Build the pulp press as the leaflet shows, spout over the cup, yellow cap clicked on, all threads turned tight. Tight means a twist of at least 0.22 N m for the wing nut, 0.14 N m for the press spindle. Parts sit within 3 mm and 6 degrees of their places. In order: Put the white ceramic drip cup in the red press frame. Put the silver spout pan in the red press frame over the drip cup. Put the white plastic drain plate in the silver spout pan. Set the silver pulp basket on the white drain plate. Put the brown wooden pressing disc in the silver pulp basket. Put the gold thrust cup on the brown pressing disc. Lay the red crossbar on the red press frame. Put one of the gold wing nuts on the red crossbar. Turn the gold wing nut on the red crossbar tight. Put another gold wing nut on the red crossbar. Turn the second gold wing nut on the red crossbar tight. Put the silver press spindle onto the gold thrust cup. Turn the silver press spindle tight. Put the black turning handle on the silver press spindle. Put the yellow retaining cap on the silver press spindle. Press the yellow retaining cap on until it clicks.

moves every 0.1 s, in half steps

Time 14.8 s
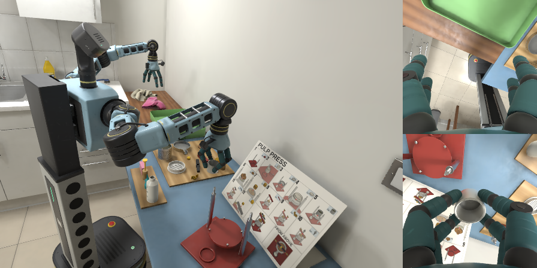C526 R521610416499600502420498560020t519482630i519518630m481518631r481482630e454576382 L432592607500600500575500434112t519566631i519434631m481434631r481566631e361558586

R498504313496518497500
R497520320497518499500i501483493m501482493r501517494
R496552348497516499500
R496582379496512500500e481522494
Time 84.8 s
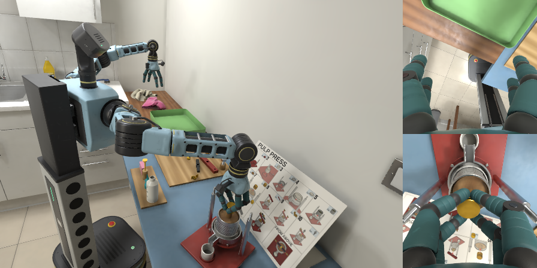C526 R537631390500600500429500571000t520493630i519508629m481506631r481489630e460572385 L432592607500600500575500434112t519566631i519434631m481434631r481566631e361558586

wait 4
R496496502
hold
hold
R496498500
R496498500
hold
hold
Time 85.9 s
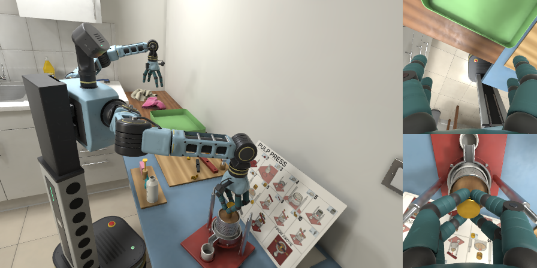C526 R537631390500600500429500571000t520493630i519508629m481506631r481489630e460572385 L432592607500600500575500434112t519566631i519434631m481434631r481566631e361558586

hold
R495500498
R493504499
R493508499
R495508498
R496510497
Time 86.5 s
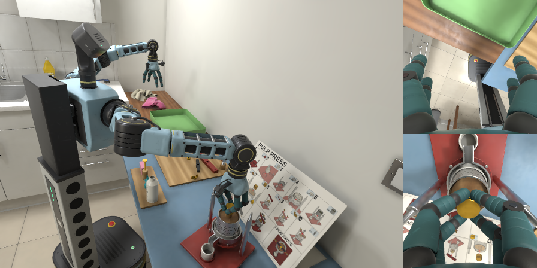C526 R536632390500600500429500571000t520493630i519508629m481506631r481489630e460572385 L432592607500600500575500434112t519566631i519434631m481434631r481566631e361558586

R497510499
R497510499
R496510500
R496510500
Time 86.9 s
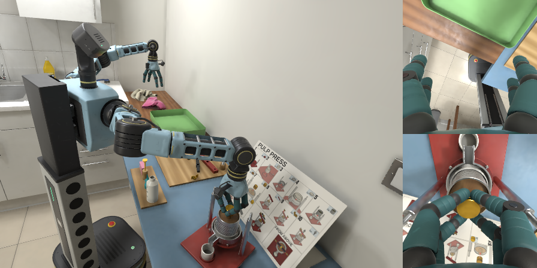C526 R536634389500600500429500571000t520493630i519508629m481506631r481489630e460572385 L432592607500600500575500434112t519566631i519434631m481434631r481566631e361558586

R496512500
R497512499
R497510499
R497506499
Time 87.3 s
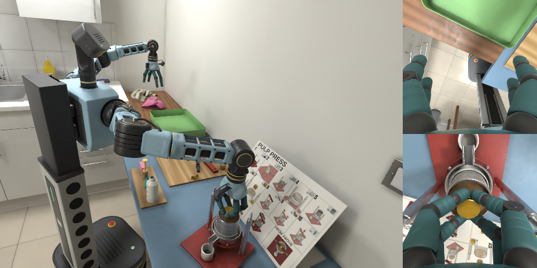C526 R536636389500600500429500571000t520493630i519508629m481506631r481489630e460572385 L432592607500600500575500434112t519566631i519434631m481434631r481566631e361558586

hold
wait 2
R498504501
R498506501
hold
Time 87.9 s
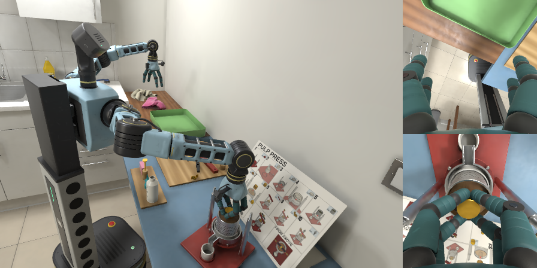C526 R536637390500600500429500571000t520493630i519508629m481506631r481489630e460572385 L432592607500600500575500434112t519566631i519434631m481434631r481566631e361558586

R497498499
hold
hold
hold
hold
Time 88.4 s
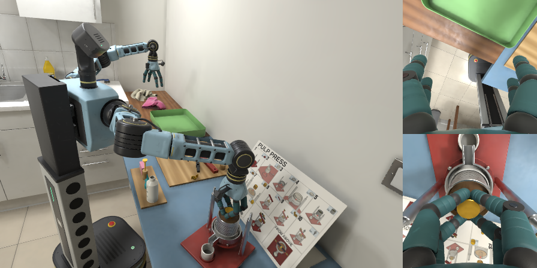C526 R536637389500600500429500571000t520493630i519508629m481506631r481489630e460572385 L432592607500600500575500434112t519566631i519434631m481434631r481566631e361558586

hold
Rt499510495i500486493m500483491r500515493
Rt499501498i500496497m500494496r500506497
Rt499485501i500513501m500513500r500489501
Rt499475501i500523502m500525500r500479501
Rt499477501i500525502m500527500r500478501
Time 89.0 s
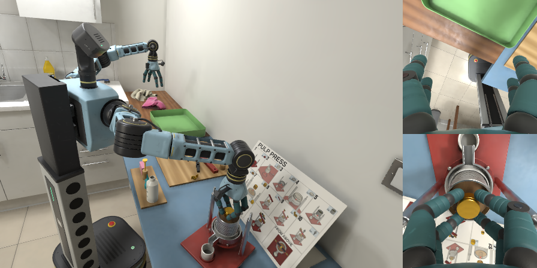C526 R536637389500600500429500571021t520480631i519518630m481516631r481480631e460572385 L432592607500600500575500434112t519566631i519434631m481434631r481566631e361558586

Rt499486500i500517501m500519500r500485500
Rt499495500i500507500m500508500r500494500
Rm500502500
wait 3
Rt500501500
R496490502
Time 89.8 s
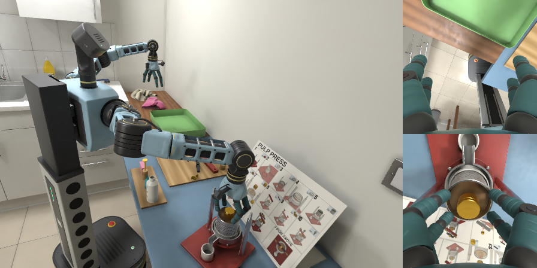C526 R536637389500600500429500571050t518467631i519533631m481534631r481467631e460572385 L432592607500600500575500434112t519566631i519434631m481434631r481566631e361558586

R496464502
R496430506
R495392525500494500500
R494374555500488500500
